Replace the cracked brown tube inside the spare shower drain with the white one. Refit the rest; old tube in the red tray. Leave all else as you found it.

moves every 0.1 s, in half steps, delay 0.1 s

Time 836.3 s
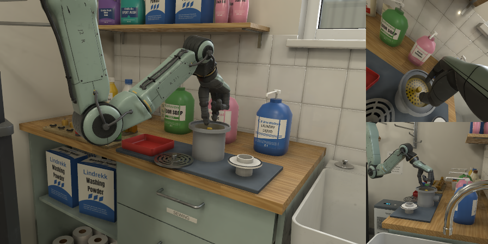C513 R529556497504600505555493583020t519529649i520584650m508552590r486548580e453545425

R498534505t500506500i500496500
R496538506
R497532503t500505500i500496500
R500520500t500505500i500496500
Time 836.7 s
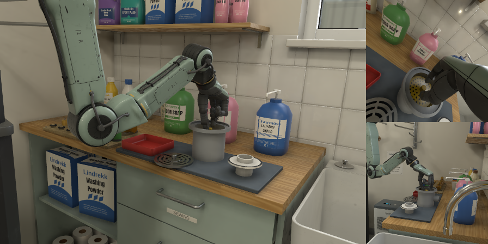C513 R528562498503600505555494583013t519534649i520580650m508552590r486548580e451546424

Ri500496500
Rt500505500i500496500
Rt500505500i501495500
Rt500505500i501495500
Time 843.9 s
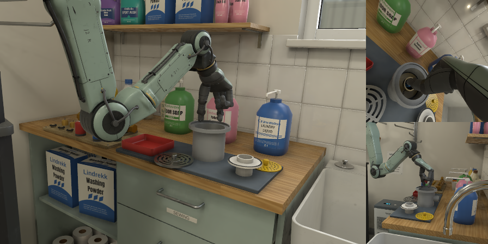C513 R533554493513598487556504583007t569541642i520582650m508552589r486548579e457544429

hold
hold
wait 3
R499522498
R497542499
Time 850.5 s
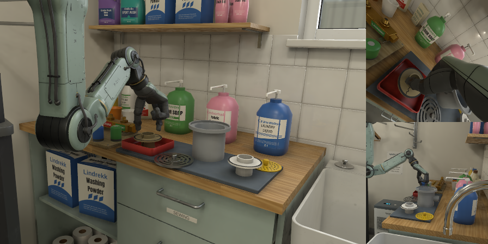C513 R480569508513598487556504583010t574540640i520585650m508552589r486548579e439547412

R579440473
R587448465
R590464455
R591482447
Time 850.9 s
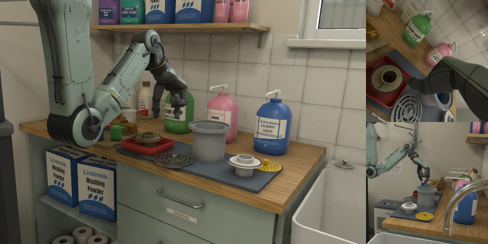C513 R496556502513598487555504583010t574540640i520585650m508552589r486548579e442547420

R591492442499502498500
R590498438
R590500438
R590500440
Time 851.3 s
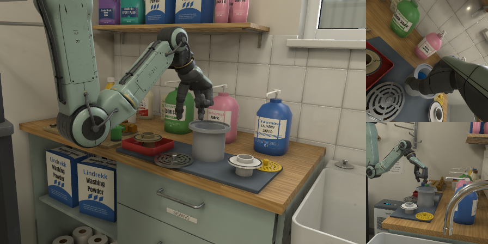C513 R516553490513598487556504583010t574540640i520585650m508552589r486548579e446546422

R590500438
R590502438
R587508437
R582516435
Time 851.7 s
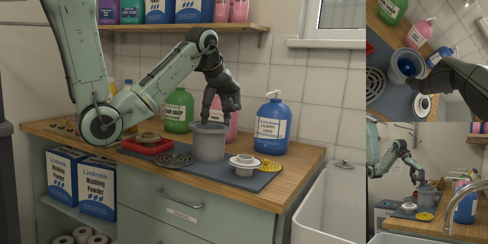C513 R536553476513598487556504583010t574540640i520585650m508552589r486548579e454545424

R570536433
R556552437
R538550448
R523538465
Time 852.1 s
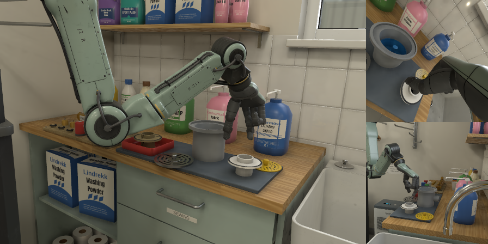C513 R552561462513598487556504583010t574540640i520585650m508552589r486548579e460545422

R509520484
hold
hold
hold
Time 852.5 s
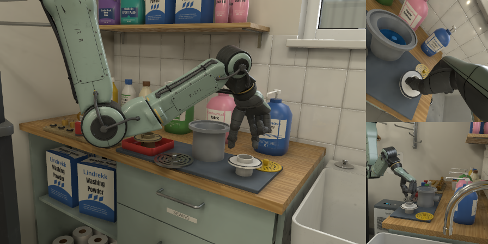C513 R555566457513598487556503583010t574540640i520585650m508552589r486548579e459545420

R500500500
hold
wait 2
R505512502t501501500
R510526503
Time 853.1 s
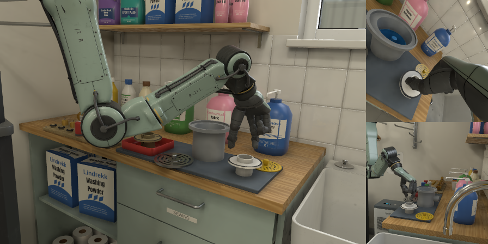C513 R555566457514598487556503583010t574540640i520585650m508552589r486548579e459545420

R509532501
R504532500
R500528500t501499500
R498522501
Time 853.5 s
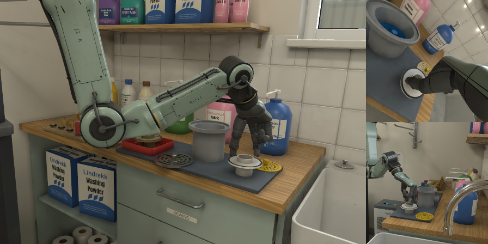C513 R557573457513598486556504583009t575541640i520585650m508552589r486548579e458545420

R498512501
hold
Rt500499500
hold
Rt494506501
hold
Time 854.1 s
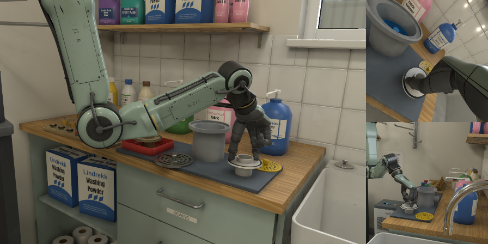C513 R557575457514598487556504583010t576540640i520586650m508552589r486548579e457545420

Rt494507501
Rt494507500
Rt494507500
Rt494505500i500499500
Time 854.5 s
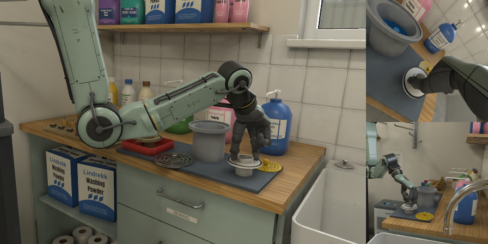C513 R556575457514598487556504583005t570545641i520586650m508552589r486548579e457545420

Rt496504500i500497500
hold
Ri501495500
Rt498504500
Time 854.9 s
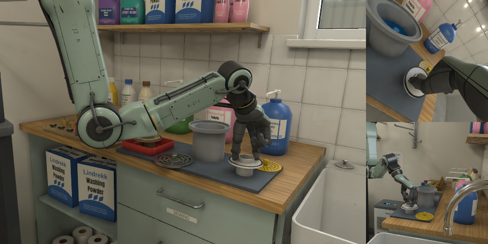C513 R557575457514598487556504583004t567547641i519588651m508552589r486548579e457545420

hold
hold
hold
R501476502
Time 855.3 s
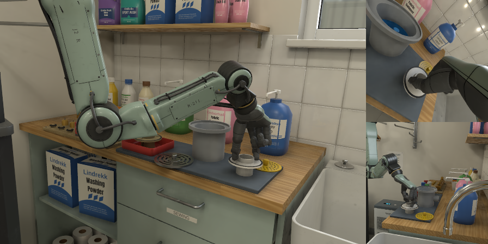C513 R557575457514598487556503583004t568547642i519588651m508552589r486548579e457545420

R497448503
R495420509
R491404514
R487396520
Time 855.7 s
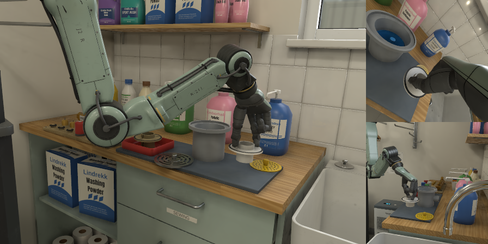C513 R556562459514598487556503583004t568547642i519588651m508552589r486548579e460545421

R481398527
R465420548
R453448571
R441476584
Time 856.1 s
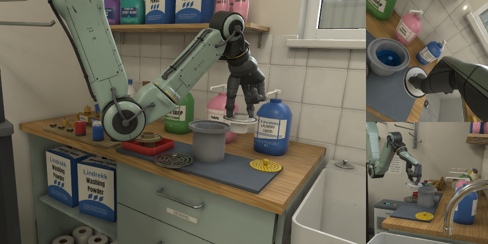C513 R550543467514598487556503583004t568547642i519588651m508552589r486548579e468542425

R438494587
R440502587
R444506581
R458512558
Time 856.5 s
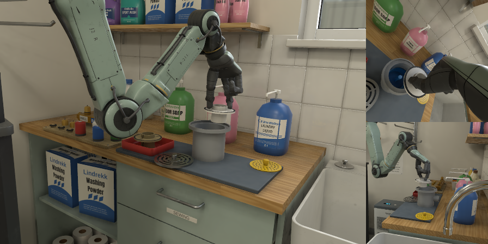C513 R536541486514598486556504583004t568547642i519588651m508552589r486548579e464542431

R475516534
R490510513
R499502503
hold
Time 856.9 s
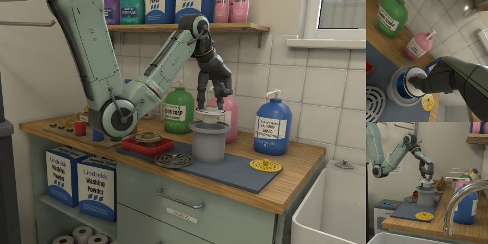C513 R531544493514598486556504583004t568547642i519588651m508552589r486548579e461543433

hold
hold
hold
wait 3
R500518500t498503500i501496500
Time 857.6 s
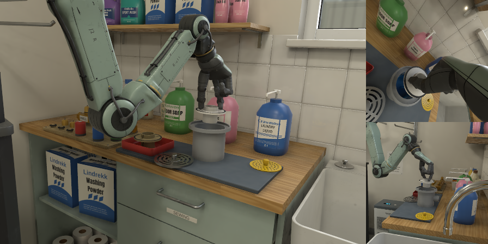C513 R532544493514598486556504583004t568547642i519588651m508552589r486548579e461543433

R500538500
R500550500
R500552500
R498552501
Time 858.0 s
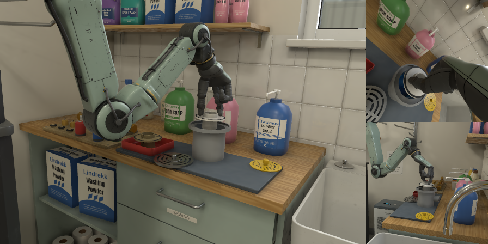C513 R532549493513598486556504583004t568547642i519588651m508552589r486548579e457544430

R498550501
R500550500
R500548500
R502538499
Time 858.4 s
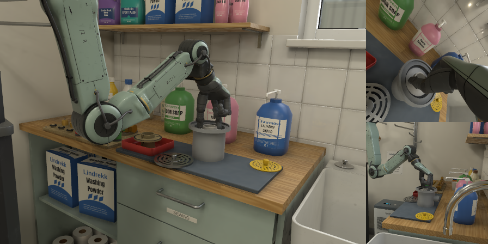C513 R532562493513598486556504583004t568547642i519588652m508552589r486548579e452545426

R502526499
R502514499
hold
hold
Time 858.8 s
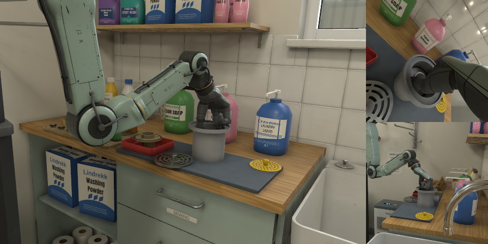C513 R532569493513598486556504583004t568547642i519587651m508552589r486548579e450546424

Rt503495500i500499500
Ri500499500
Rt503494500i500499500
Rt503497500i500501500
Rt504499499
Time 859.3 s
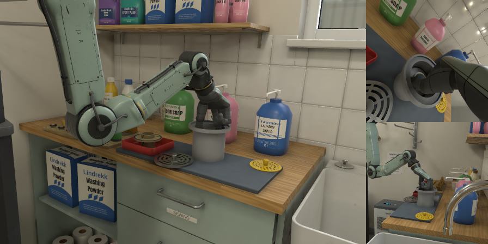C513 R532569493514598487556504583008t571543642i519587652m508552589r486548579e450546424

Rt504501499
hold
Rt501501500
Rt500499500
Rt500498500
Ri500499500
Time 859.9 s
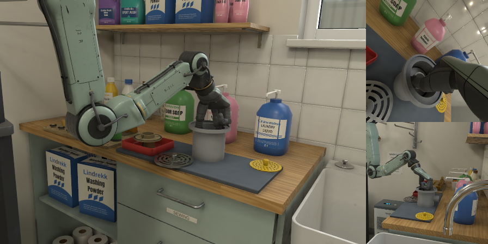C513 R532569493513598487556504583007t574544641i520588652m508552589r486548579e450546424

Rt500498500
R500498500t500498500
R498484501
R497468499t500498500
R499452498
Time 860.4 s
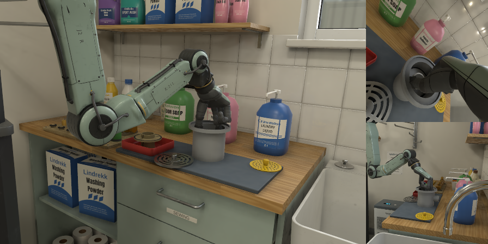C513 R532566493514598487556504583008t573543641i520587652m508552589r486548579e450546425

R502442499t498501501
R503448501t496502501
R501466502t497503501
R500482500t498501500
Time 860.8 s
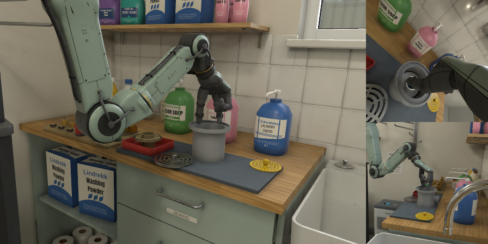C513 R532556493514598487556503583008t572543642i520587652m508552589r486548579e455545428

Rt499501500
hold
Rt500501500
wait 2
R521498494503500501500t466492507i501490498
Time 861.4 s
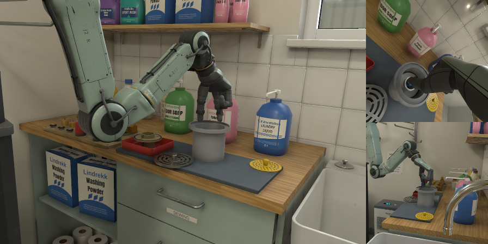C513 R532554493514598487556504583006t570545642i520587652m508552589r486548579e456545429

R546496486506500504500t450486507i500494499
R571492478511500506500t456485505i500498499
R590494471514500507500
R597502468514500507500t493496500
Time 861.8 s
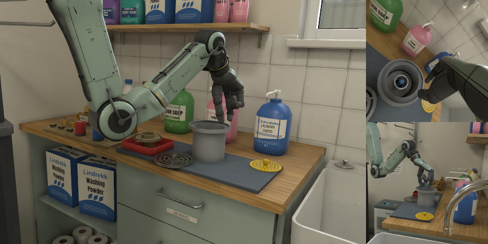C513 R544553489510599492556501583017t523532649i520582650m508552589r486548579e462543430

R592516467513500506500t498499500
R578542469510500504500
R564564472508500503500
R555578476507500501500
